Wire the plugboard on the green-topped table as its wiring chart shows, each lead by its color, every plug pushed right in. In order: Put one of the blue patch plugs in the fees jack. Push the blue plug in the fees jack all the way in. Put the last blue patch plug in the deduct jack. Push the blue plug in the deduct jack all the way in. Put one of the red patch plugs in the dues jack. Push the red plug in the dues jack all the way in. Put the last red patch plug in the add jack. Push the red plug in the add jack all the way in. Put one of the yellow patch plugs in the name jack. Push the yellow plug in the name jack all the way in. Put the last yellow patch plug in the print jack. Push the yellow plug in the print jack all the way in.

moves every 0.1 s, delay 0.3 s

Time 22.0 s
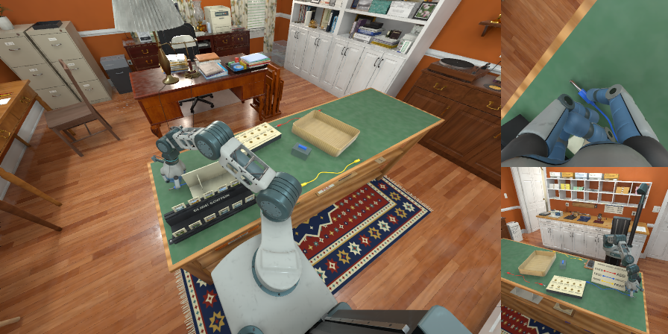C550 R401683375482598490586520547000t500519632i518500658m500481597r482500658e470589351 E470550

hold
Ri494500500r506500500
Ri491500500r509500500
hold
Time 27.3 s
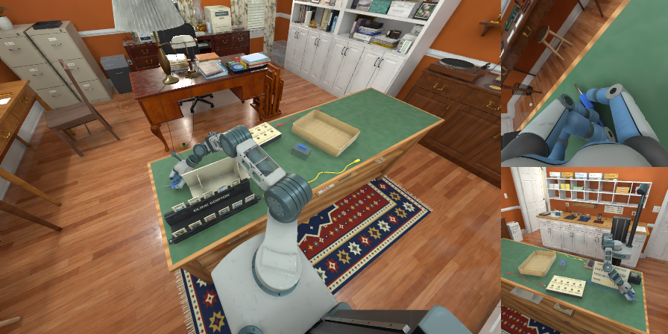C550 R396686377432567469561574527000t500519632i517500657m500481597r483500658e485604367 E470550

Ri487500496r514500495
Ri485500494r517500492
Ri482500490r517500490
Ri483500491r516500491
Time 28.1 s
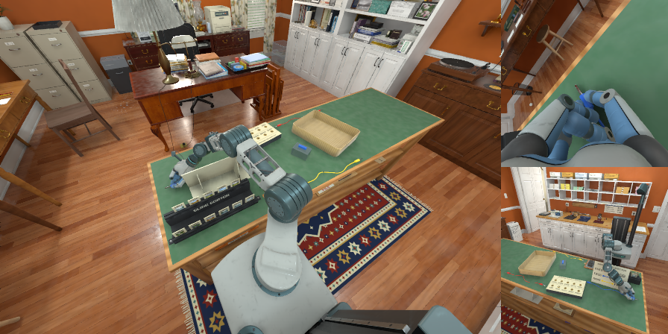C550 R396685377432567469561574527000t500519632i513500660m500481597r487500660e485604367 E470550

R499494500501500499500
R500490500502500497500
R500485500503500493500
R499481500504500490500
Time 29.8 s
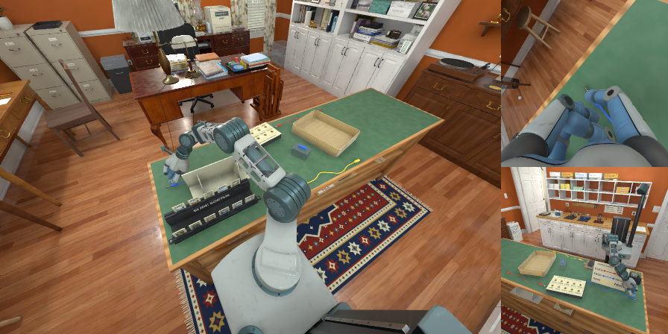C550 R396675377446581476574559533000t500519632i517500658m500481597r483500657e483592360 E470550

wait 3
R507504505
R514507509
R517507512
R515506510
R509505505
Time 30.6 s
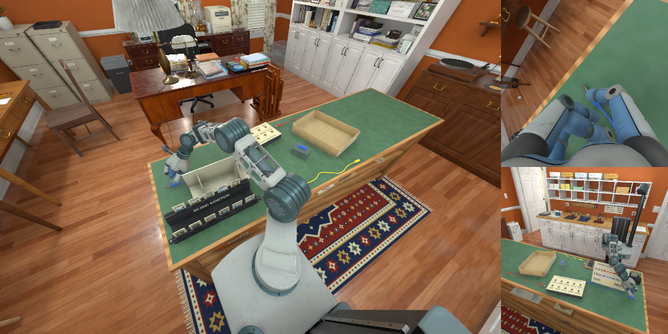C550 R398675379446581476574559533000t500519632i518500658m500481597r482500657e483592361 E470550

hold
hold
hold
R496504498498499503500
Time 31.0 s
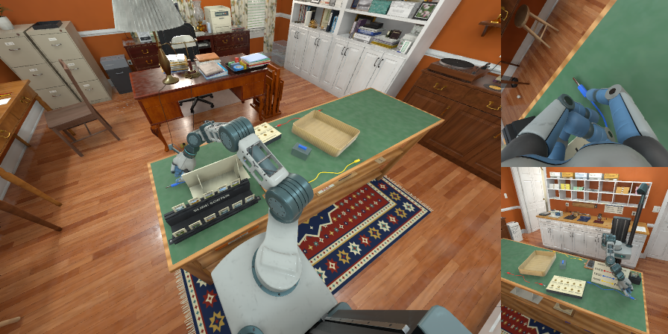C550 R403677382446581476574559533000t500519632i518500658m500481597r482500657e487593363 E470550

R491507495497498507500
R488510493496498509500
R488511492495498510500
R491513494496498508500
R495515497498499505500
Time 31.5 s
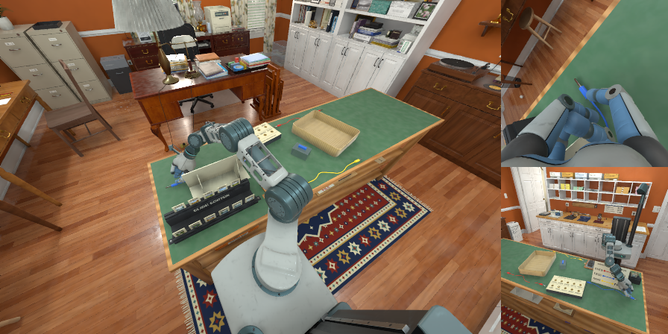C550 R400679380442577472569564533000t500519632i518500658m500481597r482500657e486597364 E470550

R498514498499500503500
R499513498
R500509500
hold
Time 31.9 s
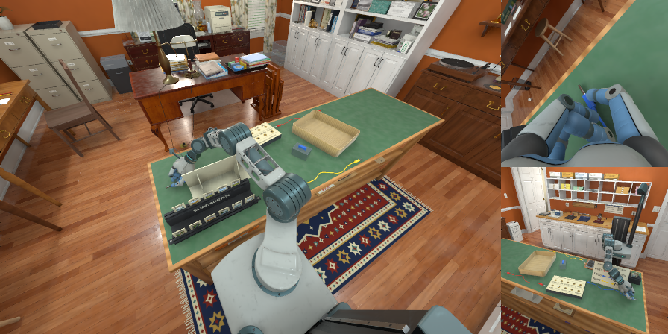C550 R397684378436570468562572531000t500519632i518500658m500481597r482500657e485603367 E470550

R500501500
hold
hold
hold
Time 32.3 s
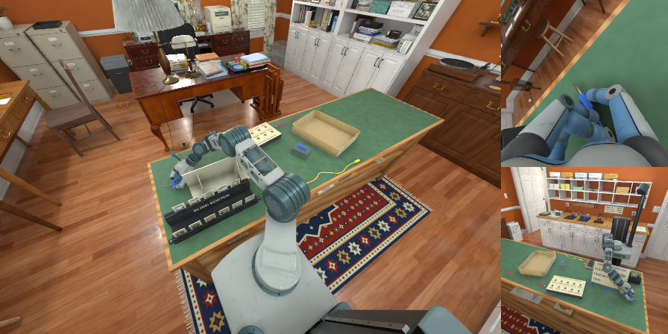C550 R397686378435569468562572530000t500519632i518500658m500481597r482500657e484604367 E470550

R500502500
R500503500
R500503500
hold
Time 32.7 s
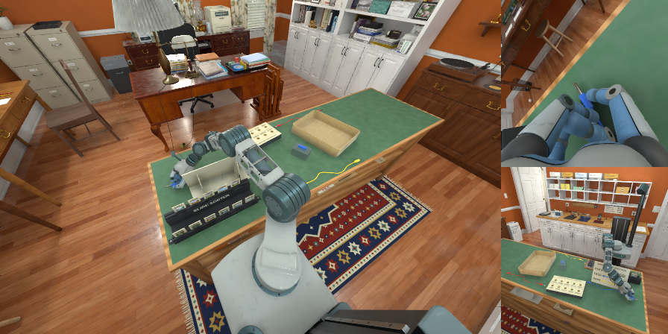C550 R397686378435569468562572530000t500519632i518500658m500481597r482500657e484604367 E470550

hold
R500502500i501500499
hold
R500501500i502500499
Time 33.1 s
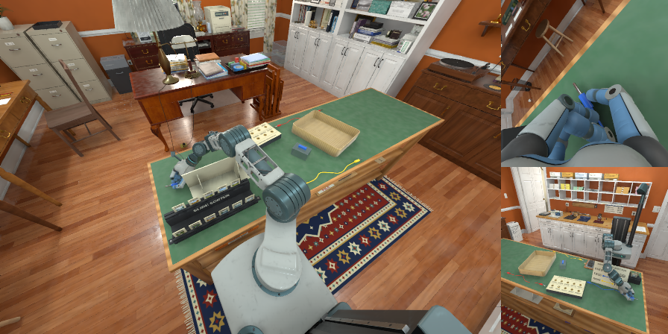C550 R397686378435569468562573531000t500519632i518500658m500481597r482500657e484604367 E470550

Ri501500500
Ri500500501
Ri499500501
hold
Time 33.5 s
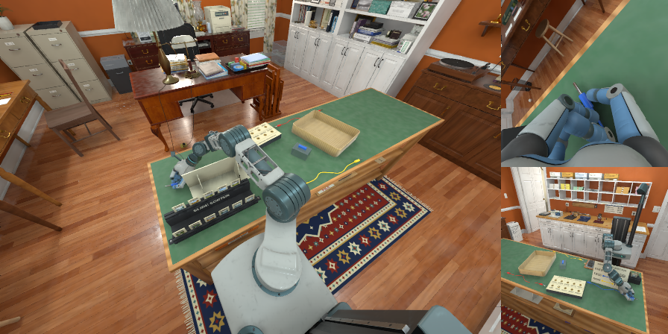C550 R397686378435569468562572530000t500519632i519500657m500481597r482500657e484604367 E470550

hold
hold
Ri491500500r509500500
hold
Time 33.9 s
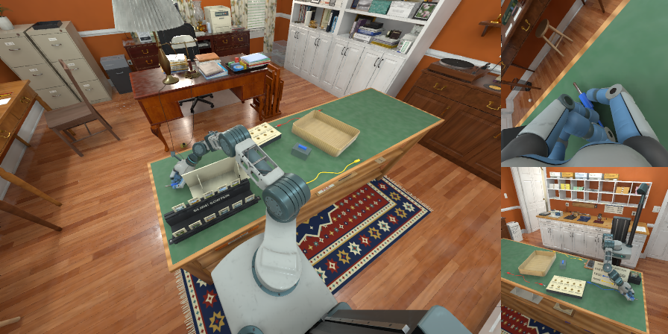C550 R397686378435569468562572530000t500519632i518500658m500481597r482500657e484604367 E470550

Ri491500500r507500500
Ri491500499r508500498
Ri489500497r512500496
Ri486500494r514500494
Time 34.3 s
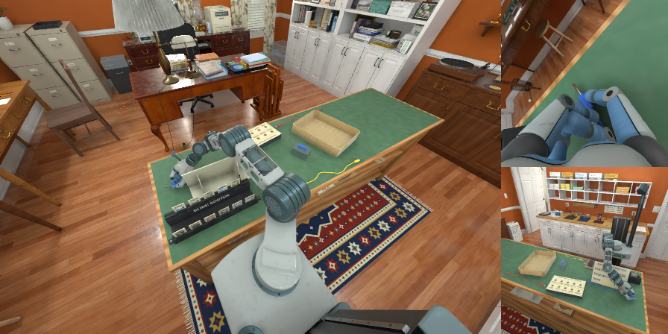C550 R397686378435569468562572530000t500519632i514500659m500481597r486500659e484604367 E470550

Ri483500491r517500492
Ri484500491r520500489
hold
Ri486500492
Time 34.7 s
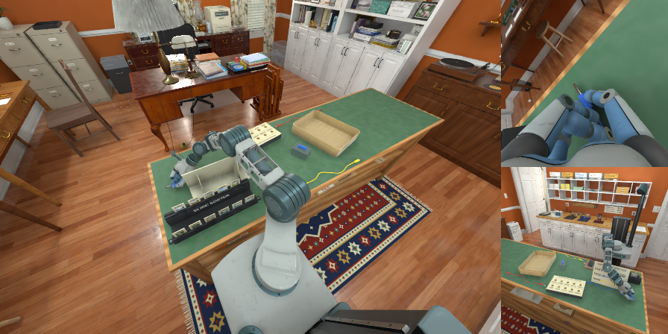C550 R397686378435569468562573530000t500519632i513500660m500481597r486500660e484604367 E470550

hold
Ri485500491
hold
hold
R500500500e502500499
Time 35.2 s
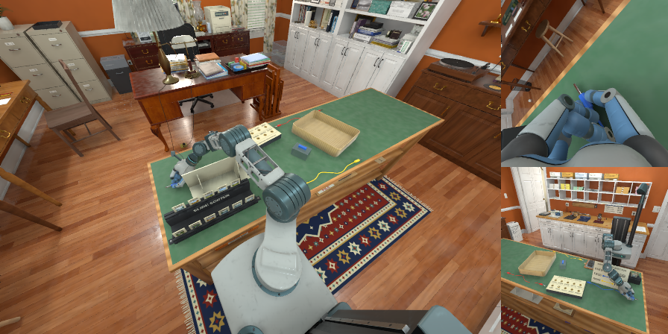C550 R397686378435569468562573530000t500519632i514500660m500481597r487500659e484604367 E470550

R500497500500500499500
R499492499501500498500
R499487499502500496500
R499483500504500493500
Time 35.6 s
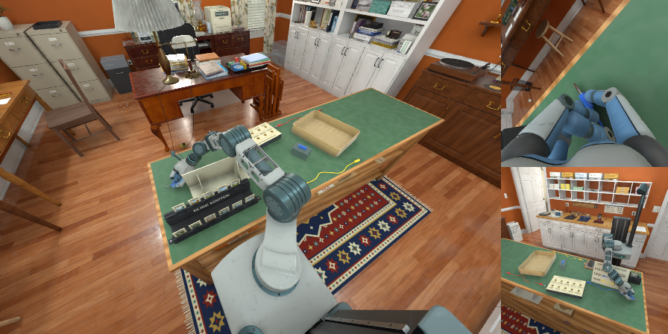C550 R397685378435569468562572530000t500519632i514500660m500481597r488500659e485604367 E470550

R500481500505500490500
R499481499505499490500
R499486499504500492500
R499493500
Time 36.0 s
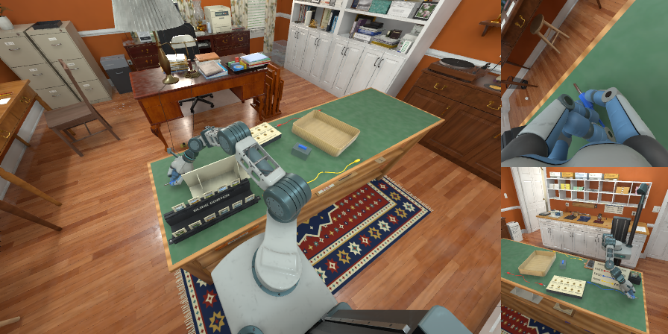C550 R397680378440575471567566533000t500519632i514500660m500481597r488500659e484599365 E470550

R500499500500500499500
hold
hold
hold
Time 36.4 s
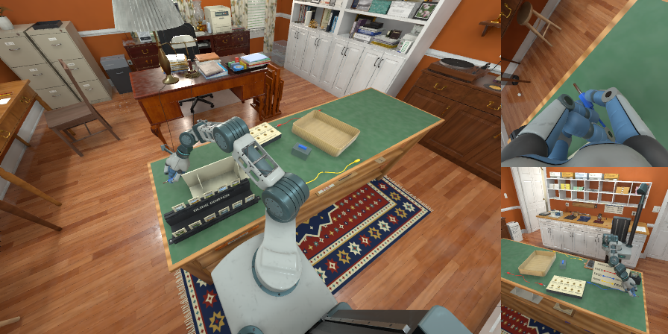C550 R397674378447581474573559536000t500519632i514500660m500481597r488500659e482592361 E470550

hold
R504493506503500498500
R508484513506501497500
R512474520509502495500e512482491
R516468525511503493500
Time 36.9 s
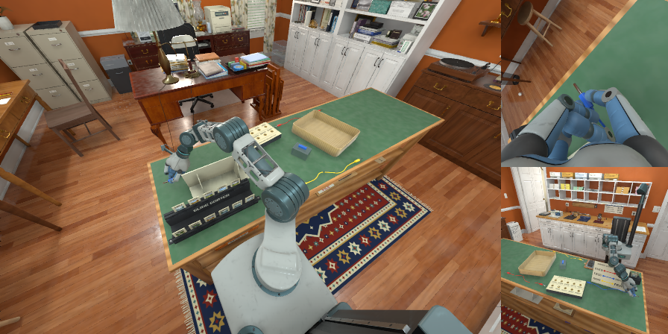C550 R397675378448581474573559536000t500519632i514500660m500481597r488500659e482592361 E470550

R520462529513502492500
R522458532515501490500
R524456532515500489500
R525455532515499488500
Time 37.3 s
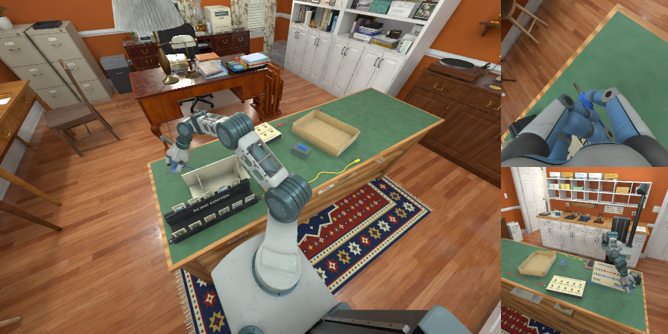C550 R404661389455589489579545542000t500519632i514500660m500481597r488500659e487583357 E470550

R528456531515498487500
R530457529515497486500
R532458527514497485500
R534459525513497485500
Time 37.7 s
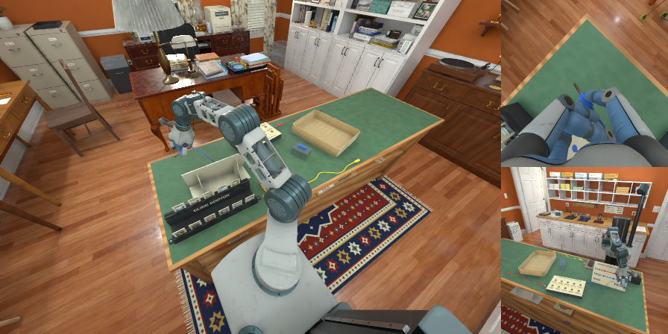C550 R413645401467594506583526549000t500519632i514500660m500481597r488500659e490577354 E470550

R537461522513497485500
R541462519513496484500
R545465514513496482500
R548468510513495482500
